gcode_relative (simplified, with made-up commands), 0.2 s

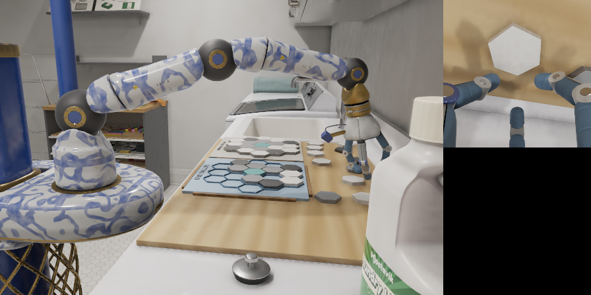R 744 174 46, 25 6 -97, 26 96 13, 46, tips 0 -31 147, 27 16 147, -27 15 146. Base. Camera 526 -784 328, -16 96 -24, 99 17 0

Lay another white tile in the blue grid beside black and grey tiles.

G91 G1 X3.0 Y0.7 Z-6.7 A0.0 B0.0 C0.0 S46.1
